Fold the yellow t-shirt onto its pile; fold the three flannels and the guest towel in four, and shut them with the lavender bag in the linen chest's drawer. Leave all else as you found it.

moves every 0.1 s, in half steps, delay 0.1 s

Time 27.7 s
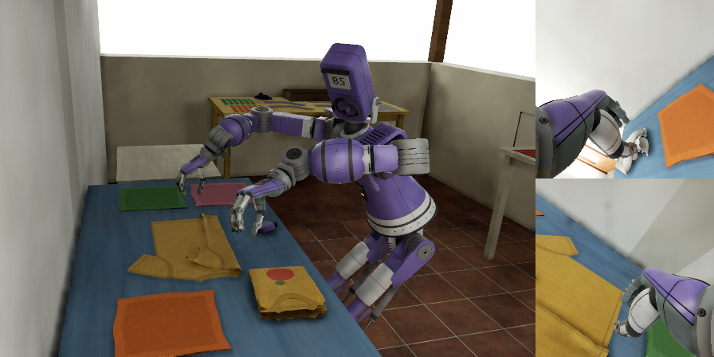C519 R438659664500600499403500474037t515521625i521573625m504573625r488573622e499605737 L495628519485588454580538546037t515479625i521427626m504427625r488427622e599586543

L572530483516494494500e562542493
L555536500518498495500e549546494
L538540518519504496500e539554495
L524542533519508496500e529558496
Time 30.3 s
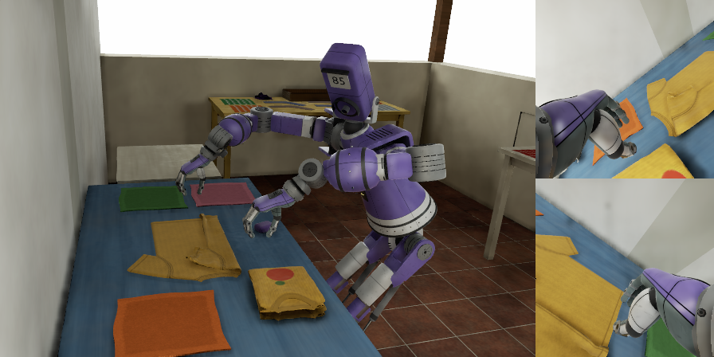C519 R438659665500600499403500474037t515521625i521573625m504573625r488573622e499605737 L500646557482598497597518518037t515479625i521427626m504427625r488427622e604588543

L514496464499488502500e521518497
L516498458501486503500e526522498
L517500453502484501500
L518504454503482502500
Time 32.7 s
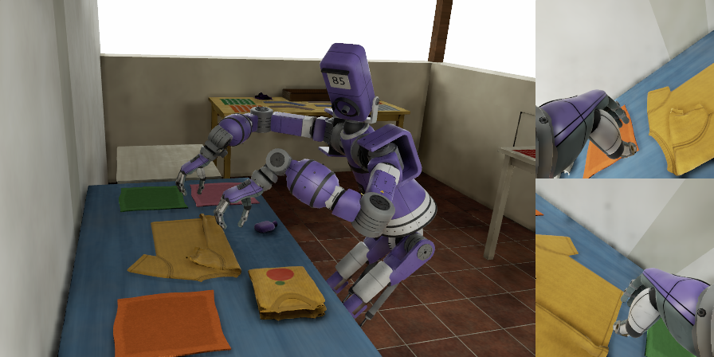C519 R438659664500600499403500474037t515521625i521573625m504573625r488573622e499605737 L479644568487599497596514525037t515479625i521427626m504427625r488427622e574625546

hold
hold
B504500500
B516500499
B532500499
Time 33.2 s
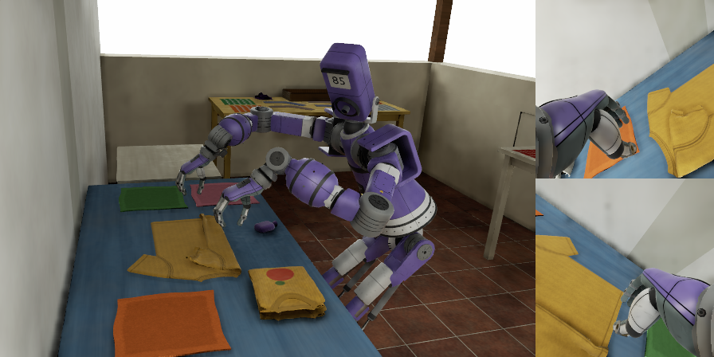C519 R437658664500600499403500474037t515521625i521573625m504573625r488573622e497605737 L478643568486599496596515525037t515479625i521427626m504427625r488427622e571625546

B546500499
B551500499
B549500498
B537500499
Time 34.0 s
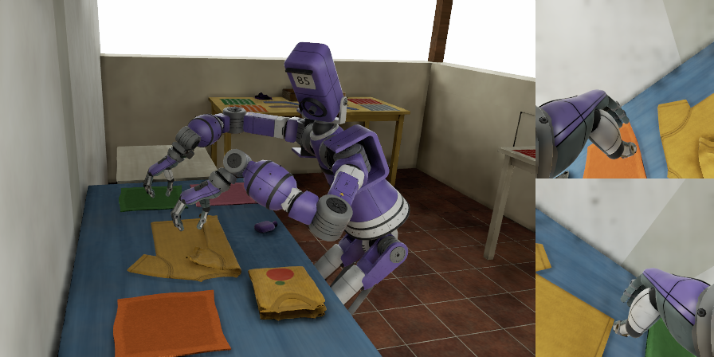C519 R412658658500600499403500475037t515521625i521573625m504573625r488573622e473605731 L452644562486599497596514525037t515479625i521427626m504427625r488427622e546625539

hold
hold
hold
hold
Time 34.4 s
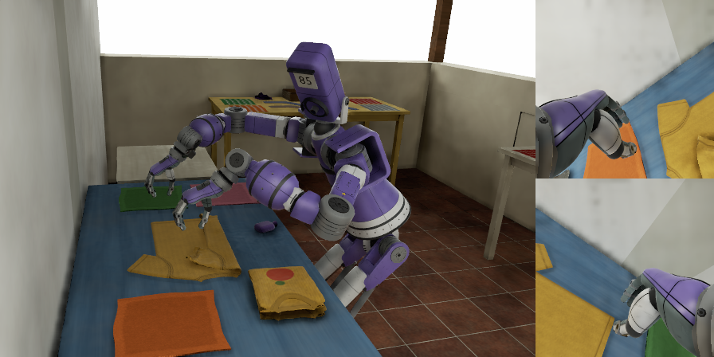C519 R412659658500600499403500475037t515521625i521573625m504573625r488573622e473605731 L452644562486599497596514525037t515479625i521427626m504427625r488427622e546625539

Rt500503500i500497500m500496500r500497500 L488504507t500496500i500503500m500504500r500504500
R498502499t501507499m500498499 L473508511501500498500t500493499i500504499m500502499
R497504498t502519495i500490498m500495498r500497500 L459514518t501483496i499510498m500505499r500503500
R498506496t500504500i500498500m500499500 L450518524499500497500t500499500i500501500m500501500
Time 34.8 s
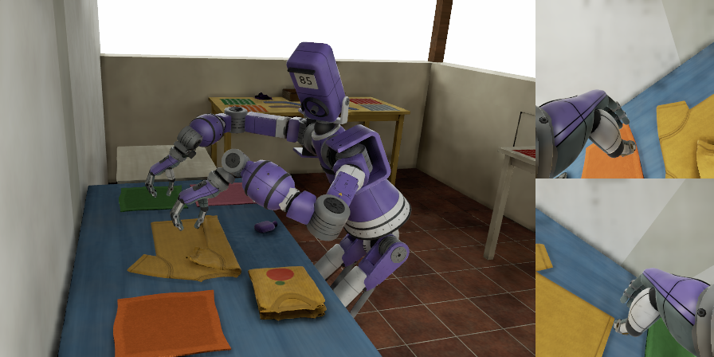C519 R412659658500600499403500475025t516529623i521569625m504570624r488570621e473605730 L447645564487599497596513525026t515472624i521432625m504430625r488430622e541627542

R498508496t501511497i500493498m500496499 L442524529501500496500t500504501
R498512499t499491502i500504501m500501501 L440528529501500496500
R498516499 L440536529501500496500
R498518496t499490502 L443536527
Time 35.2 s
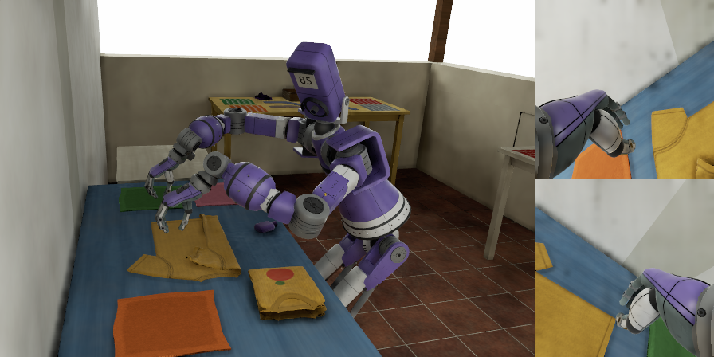C519 R411661658500600499403500475025t515529623i521568625m504569625r488570621e473606730 L435651570491600498596509525029t515475624i521431626m504430625r488430622e529629549

R498520496 L447538525499498497500
R499522497 L448542523501498496500
R498526499502498501500 L451544523502500497500
R497528498 L455546521502500497500
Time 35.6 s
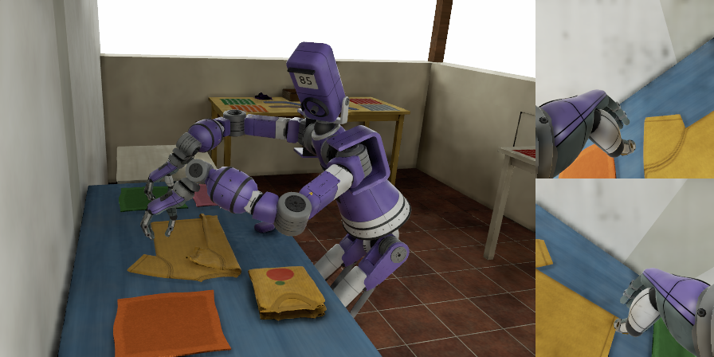C519 R411666657500600500403500474030t515524624i521570625m504569625r488570621e473609729 L424660576494600499597506526030t515475625i521431626m504430625r488430622e519632558

R498528496500500500500 L458548520
R498528496 L461548519499500497500
R498536499 L465554517501500496500
R498542499 L467554514501500496500
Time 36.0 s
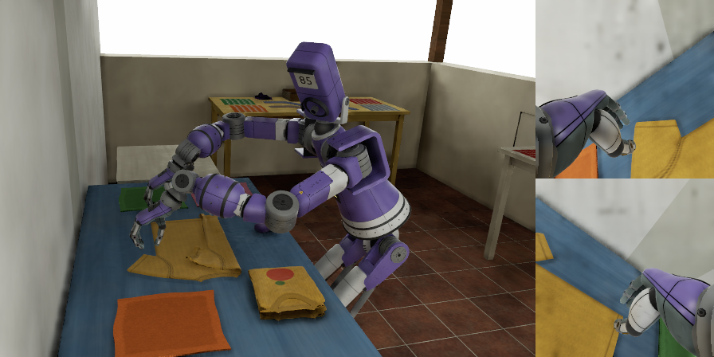C519 R410673656500600500403500474030t515524624i521570625m504569625r488570621e472612727 L416671580497600499597503526030t515475625i521431626m504430625r488430622e513634567

R498546499 L472556513e478504533
R498544499 L476552511501500498500e483504529
R500538500 L484542506
R500528500 L489532505
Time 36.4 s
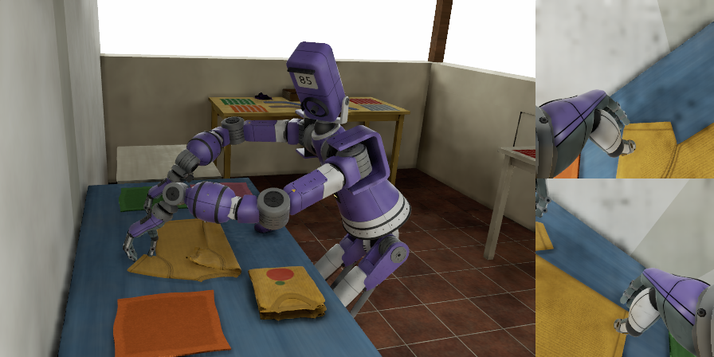C519 R410682656500600500403500474030t515524624i521570625m504569625r488570621e472616726 L411682582500600500597500526030t515475625i521431626m504430625r488430622e508635573

R500514500 L493516503500500500500
hold
hold
hold
R500500500
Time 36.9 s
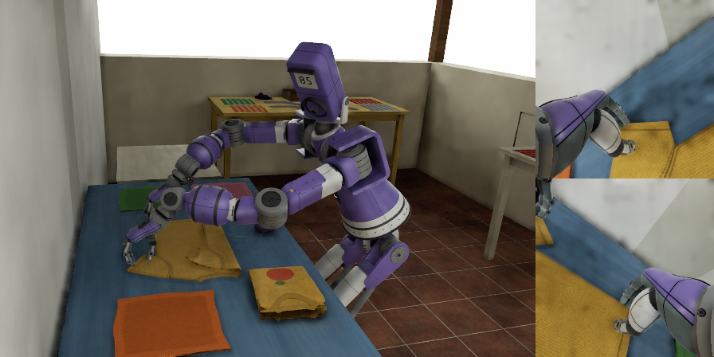C519 R410684656500600500403500474030t515524624i521570625m504569625r488570621e472617726 L410684582500600500597500526030t515475625i521431626m504430625r488430622e508636575

R500502500 L500502500
R500506500 L500506500
R500508500 L500508500
R500508500 L500506500
R500506500 L500506500
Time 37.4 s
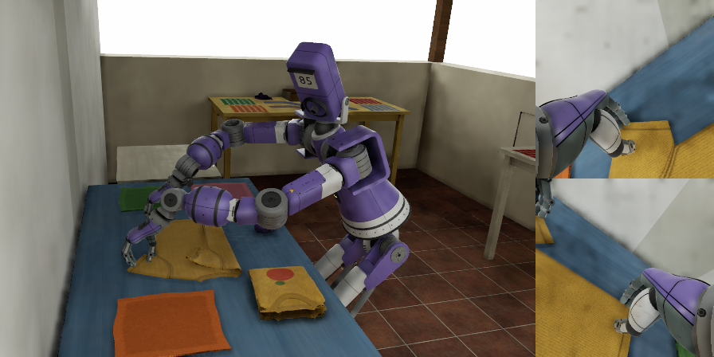C519 R410685656500600500403500474030t515524624i521570625m504569625r488570621e472618725 L410685582500600500597500526030t515475625i521431626m504430625r488430622e508636575

R500506500 L500506500
R500506500 L500506500
R500508500 L500506500
R500508500 L500508500
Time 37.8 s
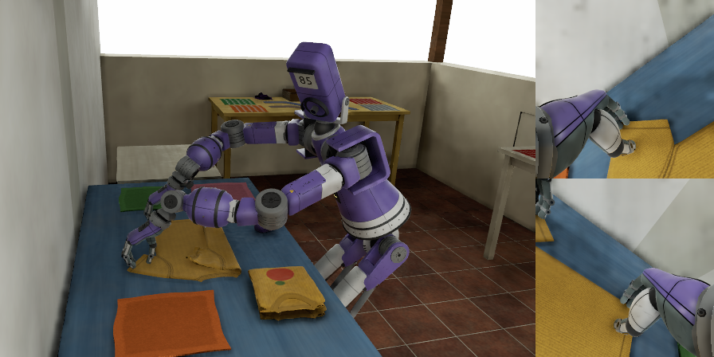C519 R410686656500600500403500474030t515524624i521570625m504569625r488570621e472619725 L410686582500600500597500526030t515475625i521431626m504430625r488430622e508637576

R500508500 L500508500
R500506500 L500506500
R500506500t500502500i500498500m500498500r500498500 L500506500t500498500i500502500m500503500r500502500
R502506501t501510498i500494499m500497499r500494500 L502508501t500492498i500504499m500502499r500506500
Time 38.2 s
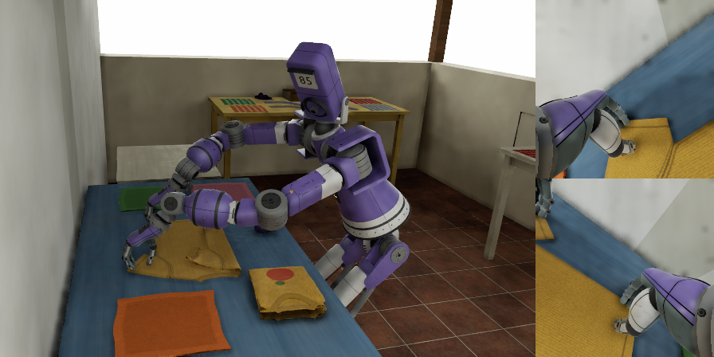C519 R410687656500600500403500474030t515524624i521570625m504569625r488570621e472619725 L410687582500600500597500526030t515475625i521431626m504430625r488430622e508637576

R504508501t502522494i500488497m500494498 L504508501t501481495i499511497m500505498r500506500
R506508502t504534486i500481493m501490496r500495500 L506508502t503468488i499518494m500508497r500505500
Rt504535482i499479492m501489496 L506508502t505465482i499521492m500511496
R505504503t503524487m500491498r500497500 L506506502t504474485i500517493m501510497r500503500
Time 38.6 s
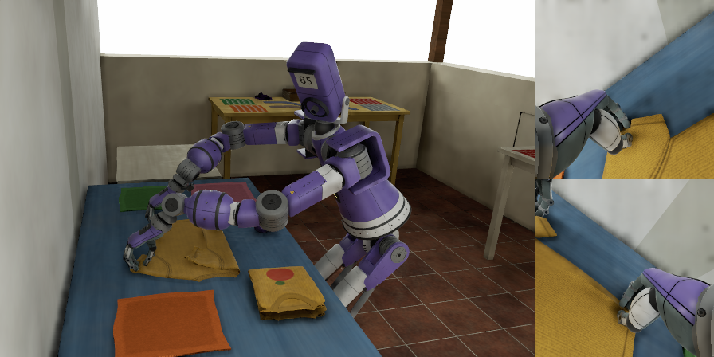C519 R411689656500600500403500474000t516547618i521558622m504561622r488563621e472620725 L411688583499600500597500526000t516455619i520442623m504438623r488437622e509638575

R506506502t504519490i499483493m500494499r500497500 L506506502t505477487r500503500
R506506502i500481493m500494499r500496500 L504506501t504483490i499517493m500505499r500504500
R506508502t504517490r500496500 L504506501t504484491i497516494m500506499r500504500
R508508503t504516492i500482494m500494499r500496500 L506506499t504486492i497514494r500504500
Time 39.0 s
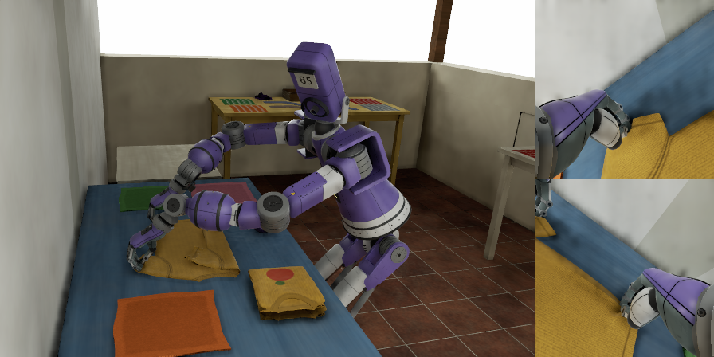C519 R411688657499600500403499474000t515550617i520559623m504557622r488560621e473620726 L412689583499600500597501526000t515446615i523446622m504443621r488440622e509639575

R508510503r500496500 L507508500t500519509i499493503m500495504r500501500
R508510503t503516492 Lt501514508i500494502m500495503r500501500
R508510503t504519490i500480492m501494498r500497500 L507510500t502504503i499501500m500498501r500501500
R508510503 L507510500t501509504i499499502m500501502
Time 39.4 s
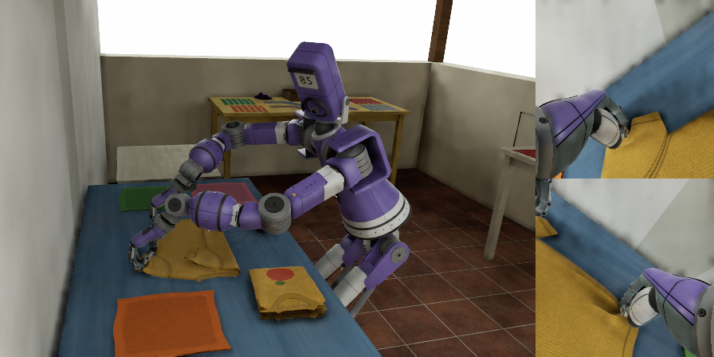C519 R413688657499600499403499474000t515550619i520558624m504554623r488555621e473620727 L413688583499600500597501526000t514456622i521444623m504442624r488443622e511639573

R506510502t504523486i498478490m501493497r500498500 Lt500504503r500503500
R506508502t504526484i495479490m500493497 L507510500t500503503i500500502m500502502r500506500
R506506502m500493497r500498500 Lt500499501i500503501m500504501
Ri496484492m500492497 L506512499t500497500i500505500m500504500r500506500
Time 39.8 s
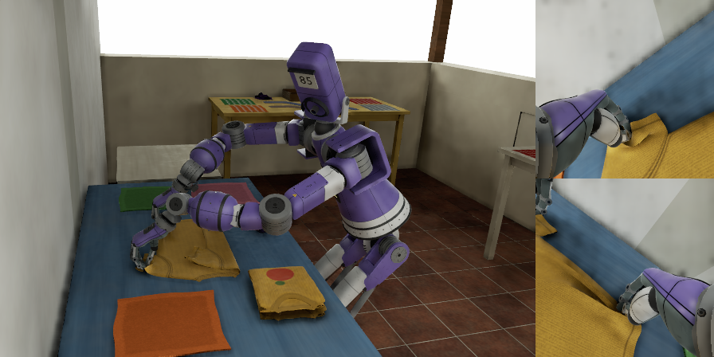C519 R414689657500600499403499474000t515556617i523550622m505552622r488553621e473620728 L413688584499600500597501525000t515457624i521444625m504444625r487446622e511640573

R502508501t506520486i497483491 L506512499t500497500i500506499m500505500r500505500
R498502499500500500500t501486508i499503503m500500503r500496500 L498502499500500500500i500507499m500505500
Rt501487509m500500503r500495500 Lt500496500i500507499m500505500
Ri499501502m500499502r500496500 Lm500503499
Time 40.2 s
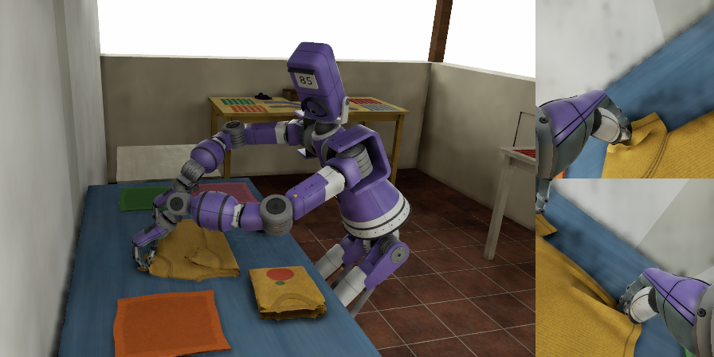C519 R414688657499600500403499474000t514556618i522551624m503551624r488550622e473620728 L414688583498600500597502526000t515457625i521447626m504450626r487453622e511640572

Rt501492505i499498501m501496501 Lt502479492i499513495m500506497
Ri499496500 Lt505462481i497522490m501512494
Ri499494499m501496500 Lt508452471i496528485m502515492
Rt503508496i498488495m501494497
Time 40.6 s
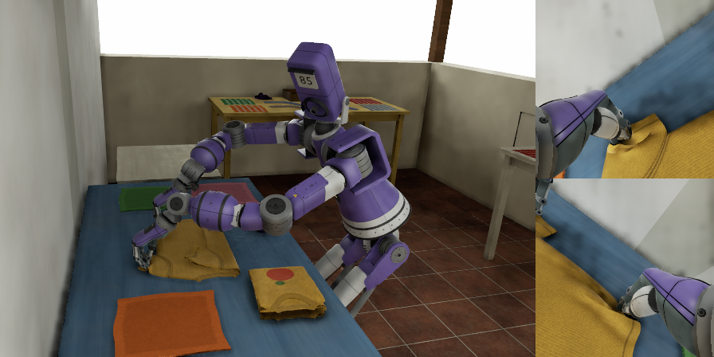C519 R414688657499600500403499474000t514554622i522553626m504550626r488547622e473620728 L414688584498600500597501526000t514454625i522450625m504453625r487453622e511640572

Rt505525486i496478489m501488493 Lt508456472i495528484
R502508501t507537476i495471484m502484491
hold
hold
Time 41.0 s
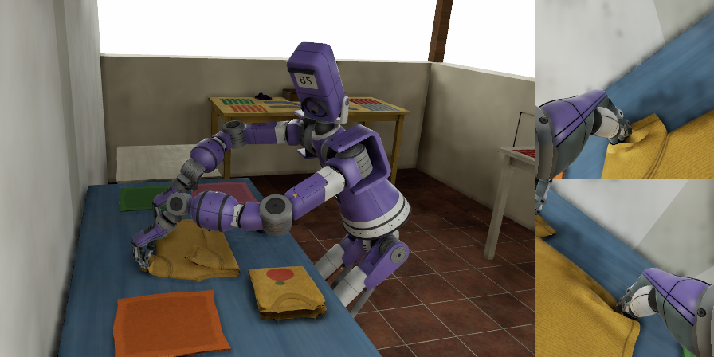C519 R414688657499600500403499474000t515556621i523550626m505548625r488547622e473620728 L413688583498600500597501526000t513451624i522451625m504454625r487453622e511640572

Rt507533477
hold
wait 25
R499494502500500500500t507530480i496474486m502488493r500501500 L497492501t508460475i496525486m502511493r500499500
R497482501t505517490i497482492m501493496 L496484499499500502500t505473486i497517492m501507496
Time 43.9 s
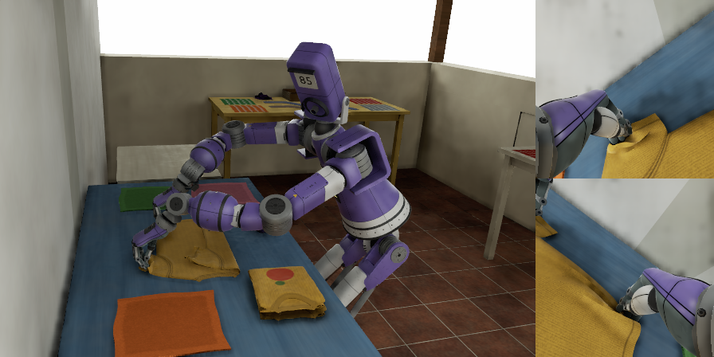C519 R414688657499600500403499474000t514558620i522550625m504547625r488547622e473620728 L413688583499600500597501526000t513451624i522451625m504454625r487453622e511640572

R494474498501500503500t502492501i499499499m501504499r500507500 L496478499t503498497i499502498m501496499r500493500
R495476497t502487504i499499499m501503500r500503500 L499480497499500502500t502505501i499500500m501497501r500498500
R497484498499500502500t502482504i500506501m501507500r500507500 L499484497t502510501i500496500m501493501r500496499
R498488499499500502500t501485505i499502500m500504501r500502500 L498488499499500502500t501507501i499500499m500495501r500498500
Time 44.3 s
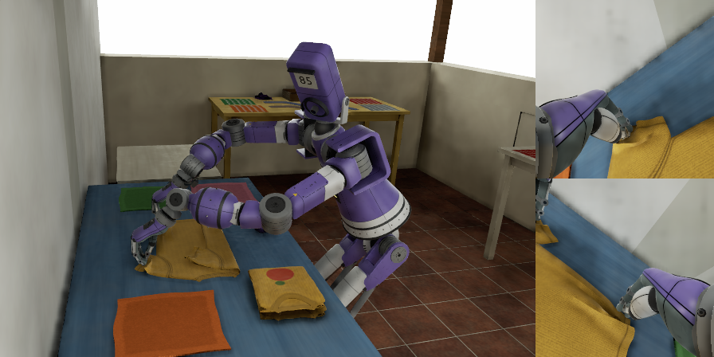C519 R413683657498600500403498474000t514556620i522552626m504550625r488552621e473617728 L413683583497600499597503526000t514454624i522446627m504452625r487449622e511638572

R499490502t500479504i501507501m499509501r500507500 L497490501t501511501i500495499m500490501r500492500
R500492500t500483504i500504502m500505502r500502500 L500494500t501502500i500498499m500498500r500498500
R500494500499500502500t499477504i501510502m500510502r500506500 L501494498t501505500i500491500m500494500r500494500
Rt499481504i502507502m499506502r500501500 L501496498t500501500i500497500m500499500r500498500
